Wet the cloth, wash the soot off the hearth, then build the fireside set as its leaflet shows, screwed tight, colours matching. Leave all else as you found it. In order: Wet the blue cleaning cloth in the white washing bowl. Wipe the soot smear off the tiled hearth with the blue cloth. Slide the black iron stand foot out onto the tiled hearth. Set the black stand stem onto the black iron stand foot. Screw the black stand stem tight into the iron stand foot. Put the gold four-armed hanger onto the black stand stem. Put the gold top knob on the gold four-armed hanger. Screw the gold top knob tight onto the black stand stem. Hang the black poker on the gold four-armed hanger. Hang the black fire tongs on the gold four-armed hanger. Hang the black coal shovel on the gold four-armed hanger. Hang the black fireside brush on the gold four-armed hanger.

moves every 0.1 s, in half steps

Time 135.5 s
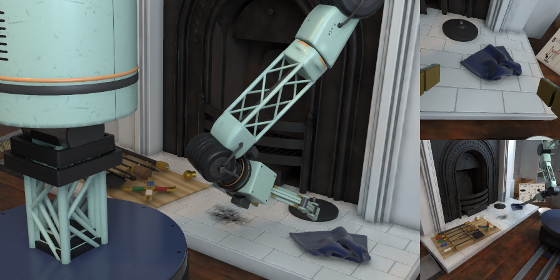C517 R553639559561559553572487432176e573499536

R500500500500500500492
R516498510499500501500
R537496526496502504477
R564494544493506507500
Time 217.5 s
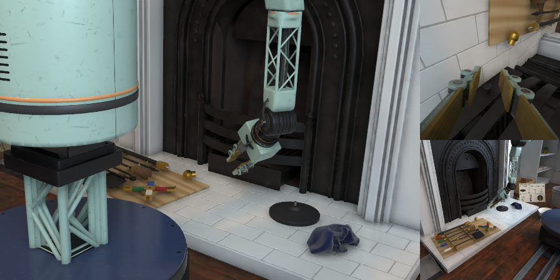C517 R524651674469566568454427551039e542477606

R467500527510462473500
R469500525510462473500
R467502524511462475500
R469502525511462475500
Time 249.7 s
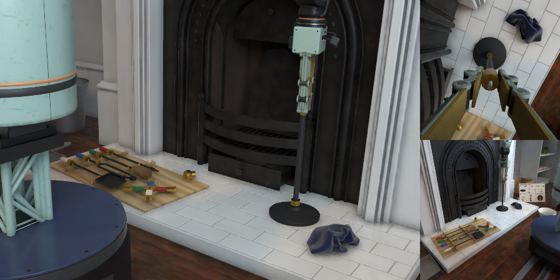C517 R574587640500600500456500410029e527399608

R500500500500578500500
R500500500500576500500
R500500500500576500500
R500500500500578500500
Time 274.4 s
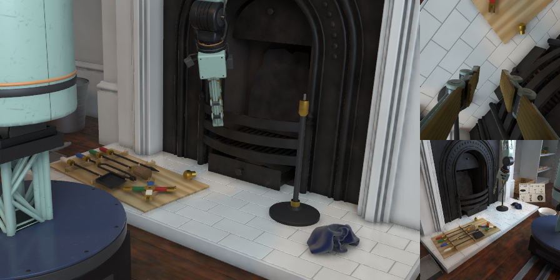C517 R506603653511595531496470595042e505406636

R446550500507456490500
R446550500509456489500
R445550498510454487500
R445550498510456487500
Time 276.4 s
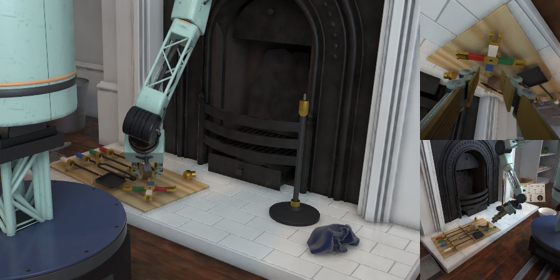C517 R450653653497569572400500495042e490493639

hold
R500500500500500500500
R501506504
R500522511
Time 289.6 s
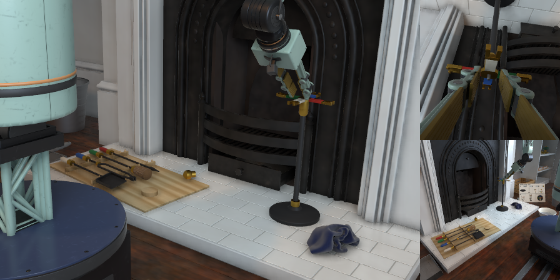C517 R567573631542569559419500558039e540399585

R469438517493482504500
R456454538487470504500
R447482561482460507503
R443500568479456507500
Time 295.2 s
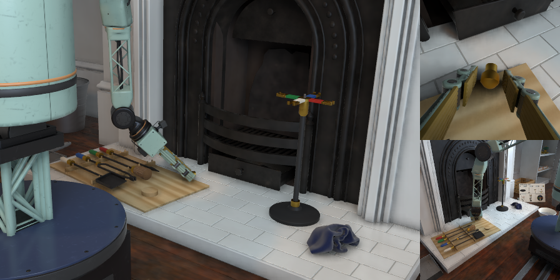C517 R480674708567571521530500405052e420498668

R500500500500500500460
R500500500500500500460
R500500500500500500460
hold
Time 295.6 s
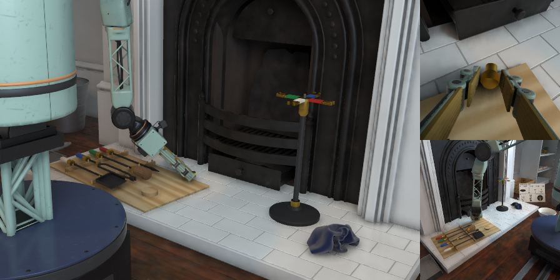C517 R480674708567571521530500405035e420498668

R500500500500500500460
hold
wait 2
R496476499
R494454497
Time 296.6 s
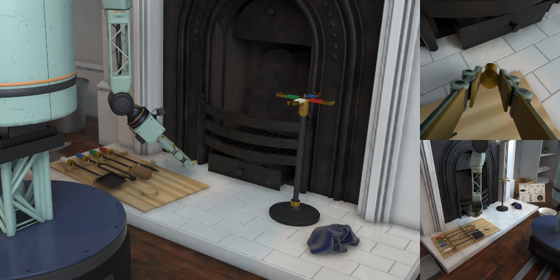C517 R478660708567571523531501405034e419483673

R496468499
hold
hold
R499498501
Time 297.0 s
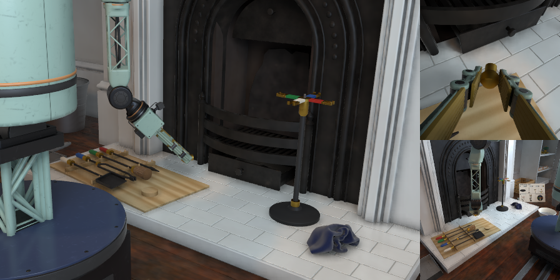C517 R478656707567571521530500404034e418479675

hold
hold
R516478490499508507500
R530454479500518514500
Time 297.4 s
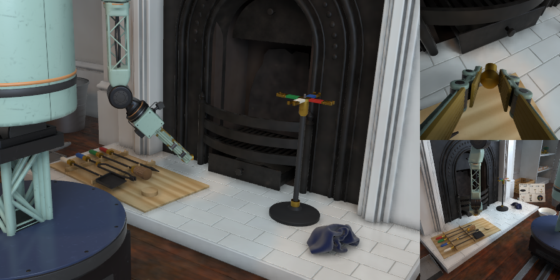C517 R479655707567571520528501404034e420477675

R545430469499528524500
R558418459498536530500
R561410456501540533500
R561410456504540533500
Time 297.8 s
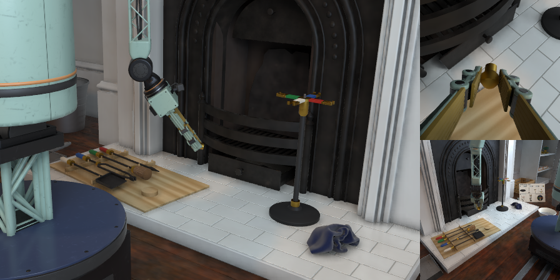C517 R489638699555583508504507400034e438451676

R561412456506540531500
R561412459507540530500
R560414458508538528500
R557414458511538528500
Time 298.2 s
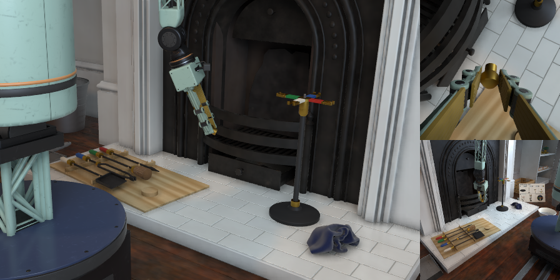C517 R502620690537593501474511404034e461425668

R558414459515538527500
R560414458517538526500
R558418456518538527500
R555418456520538526500
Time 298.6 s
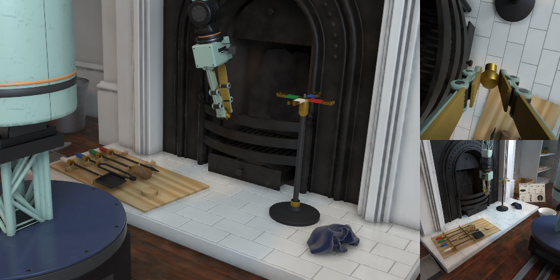C517 R514601682520598506446516417034e482404654

R555418456521536524500
R554420452523536523500
R554424449524536521500
R561426459525536520500
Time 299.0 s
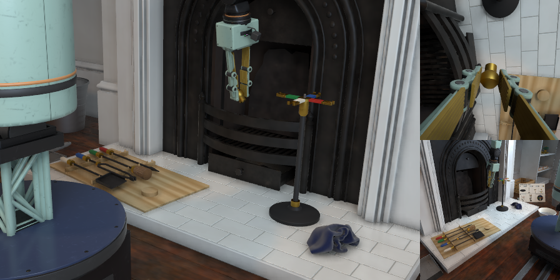C517 R528583675508598519423518439034e499387635

R545438441524536521500
R568432458527540518500
R565444452530534516500
R561450448527534518500
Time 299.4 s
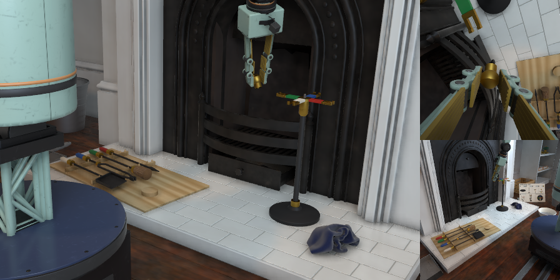C517 R540570664502594535408515465034e514377615

R568456449530536516500
R569464445528538514500
R574474444530538513500
R577482441530536510500
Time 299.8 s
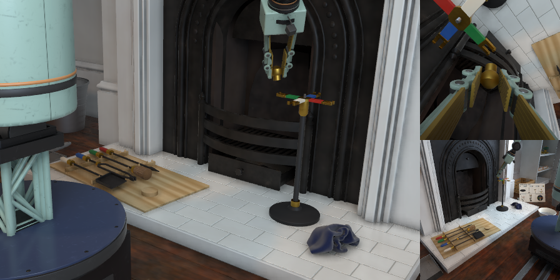C517 R555562653506585553401509495034e527376594

R577490438528536509500
R575496439528536506500
R564512451524530504500
R547528465518522501500
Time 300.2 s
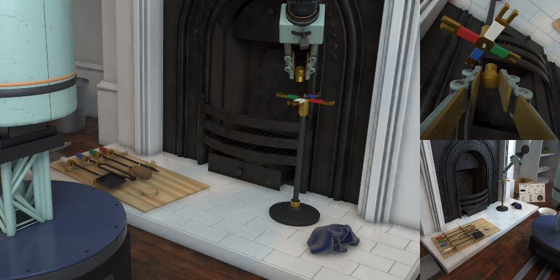C517 R571562640515573566402501521034e539383577

R524532482510512499500
R507526493
R499516499499502499500
hold
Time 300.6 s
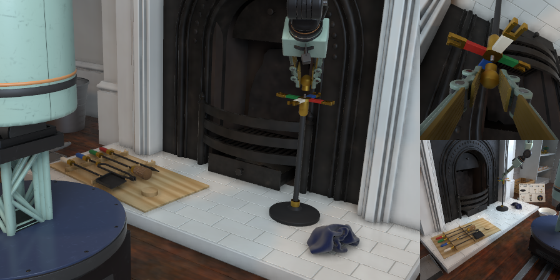C517 R574568638519570569404501527034e543391574

hold
hold
R500506503
R500510503
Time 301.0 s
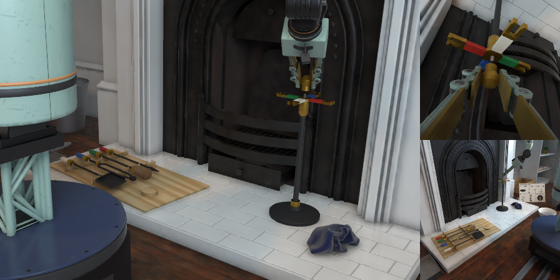C517 R574568638520571568404501527034e542391575

R500510500
R500506497
R500506500
R500506500
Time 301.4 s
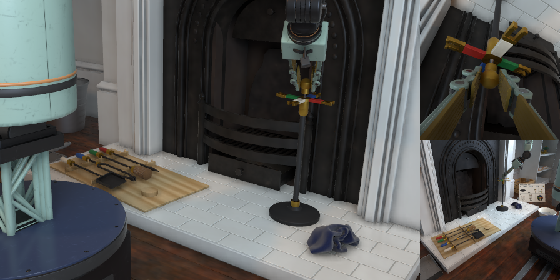C517 R574570638520570568404501527034e543393575

R500508500
R500508500
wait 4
R500506500
hold
hold
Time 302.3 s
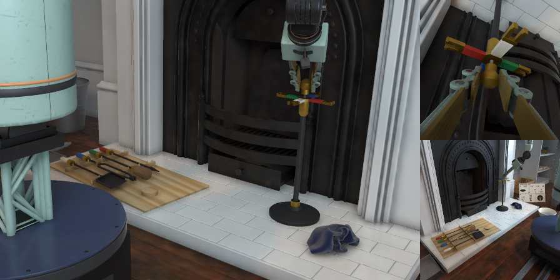C517 R574570638520570568404501527034e543394575

R500504500
R499504499
hold
R497506500
hold
R497506503
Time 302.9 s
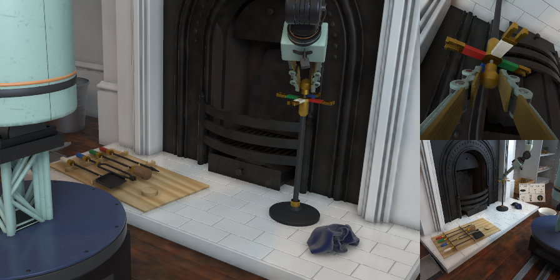C517 R574570638520570568404501527034e543394575

R500504503
hold
R500506503
R503506503
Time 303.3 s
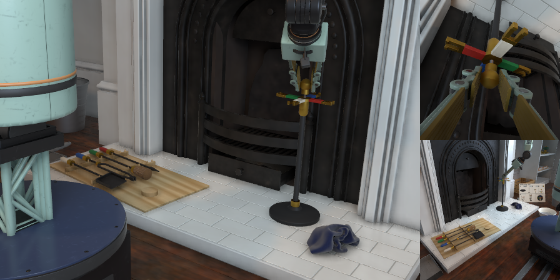C517 R574570638520571568404501527034e543394575

R504506501
R503504500
R501504499
R500506497
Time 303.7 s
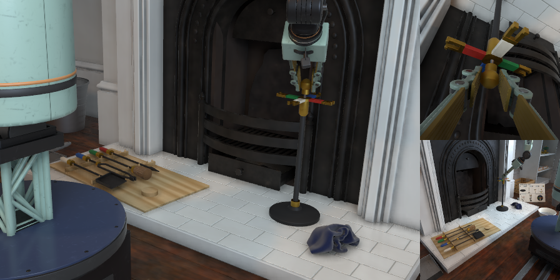C517 R574570638519570568404501527034e543394575

R501506496
R500506494
R497504494497502500500
R496504496
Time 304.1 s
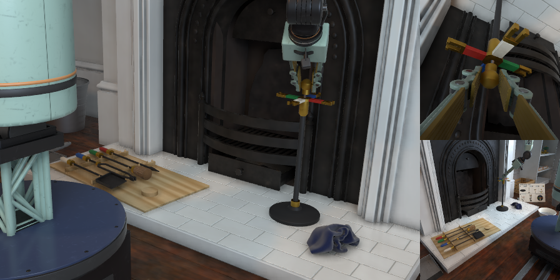C517 R574571637520570568404500527034e543394574

R496504499
R500504500
hold
R500500500
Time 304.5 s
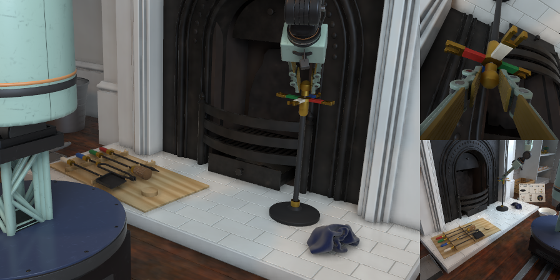C517 R574572637520571568404501528034e543394575

R500502500
R500504500
R500506500
R500504500499500499500
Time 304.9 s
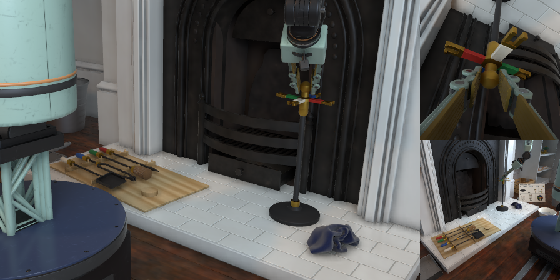C517 R574573637520571568404501527034e543395575

R501504499
R501506499
R500508500
R500508500499500501500
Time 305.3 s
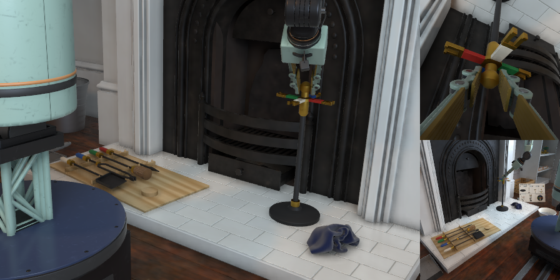C517 R574573637520571568404501527034e543396575

R500506500
R499504499500500503500
R497504500
hold
R500500500500500500500
hold
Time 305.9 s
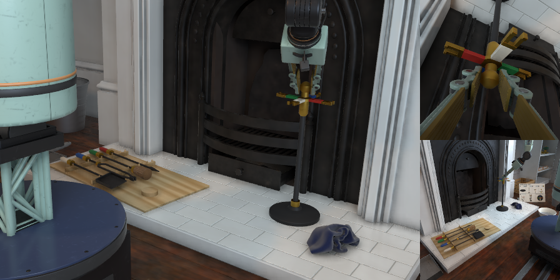C517 R574573637520571568404500527034e544396575

hold
hold
hold
R500500500500500500520
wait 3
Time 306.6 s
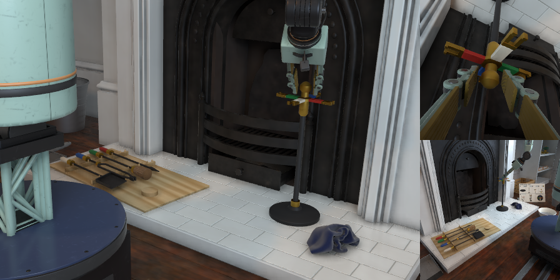C517 R574573637520571568404500527055e544395575

hold
hold
R500500500496500501500
R500498503483500506500
R500496506472500508503
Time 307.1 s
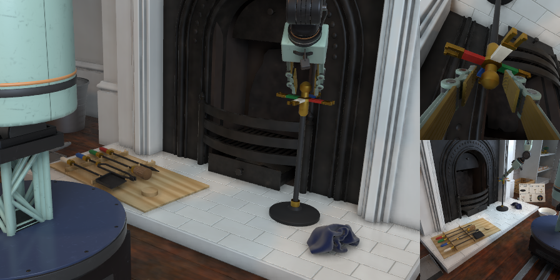C517 R574572637518574565404500527055e542393577

R501494507463500511500
R501494507460500514504
R503494506466498511500
R503496503475498508500
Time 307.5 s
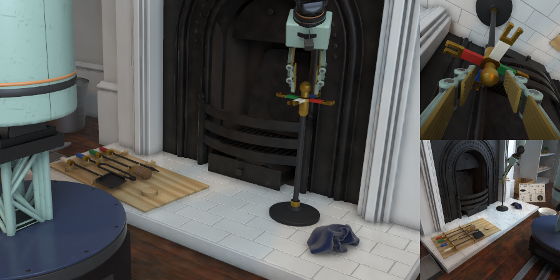C517 R574571639510588545404498526059e535383586

R501498501477496503500
R501496501476490496500
R504496504475484489500
R503498503477474483500
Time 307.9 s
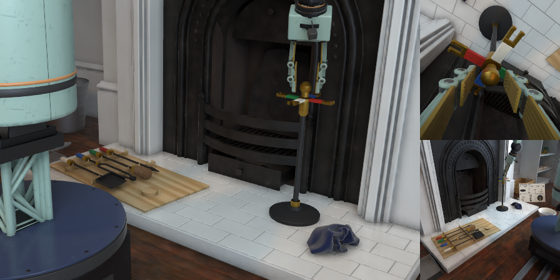C517 R574571639509595531402503519059e530380593

R500500503479464479500
R499500501482460479500
R499502501483462480500
R500502500484462482500
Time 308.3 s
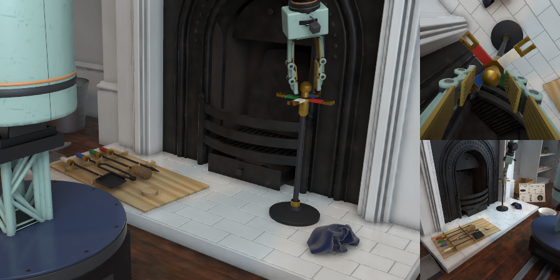C517 R575571639516596522402519489059e526379599

R499502501483460483500
R500500500482460484500
R500500500482462487500
R500500500483468489500
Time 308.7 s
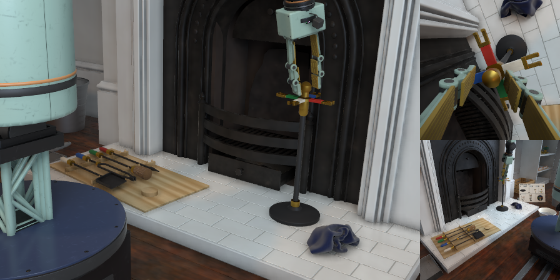C517 R575571640520597516413525458059e523379603

R500502500486472491500
R500502500486474494500
R500502500484472496500
R499500501483470497500
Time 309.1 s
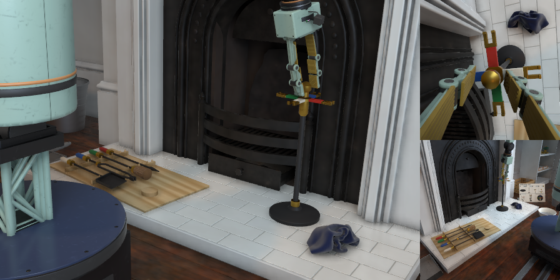C517 R575571640524597511426525437059e521379606

R499500501482468499500
R500500500480466500500
R500502500479462501500
R499502501477456503500
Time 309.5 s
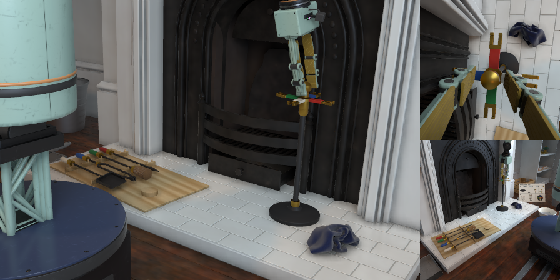C517 R575571639524597506441519422059e519380609

R497502503477452503500
R497502503480452506500
R500500503483458506500
R500500500486460508500
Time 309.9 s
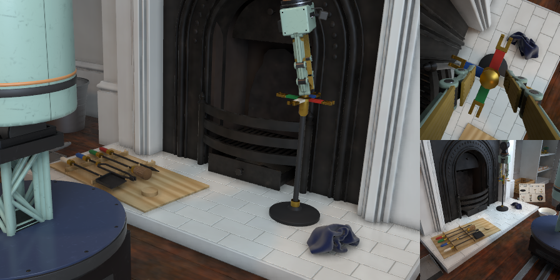C517 R575572640520598499469505405059e519381611

R500500500489462508500
R500500500490462510500
R501500501494462511500
R500502500496462513500
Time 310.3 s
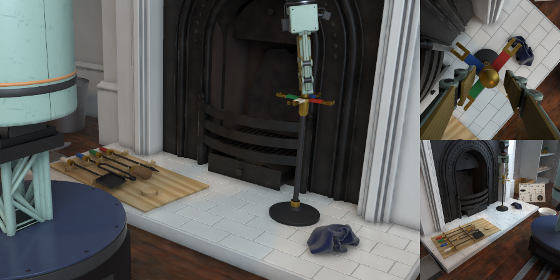C517 R574572640513599496498496400059e520383611

R500502500497462514500
R500502500500462514500
R500500500503464514493
R500500500506472511500
